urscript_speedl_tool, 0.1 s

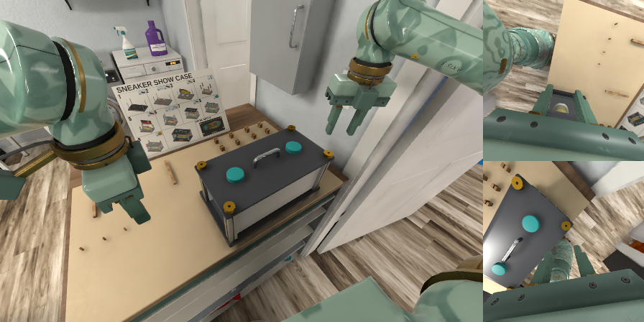R 240 259 373, 0 100 1, 100 0 -7, 40. L -176 276 172, 0 100 0, -55 0 84, 40. Base. Head -20 45. Camera 1418, 0 70 71, 100 0 0

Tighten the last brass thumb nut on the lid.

speedl(in_tool([-0.120, 0.063, -0.037, 0.00, 0.00, 0.00]), a=5) # right
rq_move(162) # right
speedl(in_tool([0.060, 0.016, -0.013, 0.00, 0.00, 0.00]), a=5) # left
rq_move(162) # left
set_base([0.000, 0.000, 0.00])
set_head([0.00, 0.00])
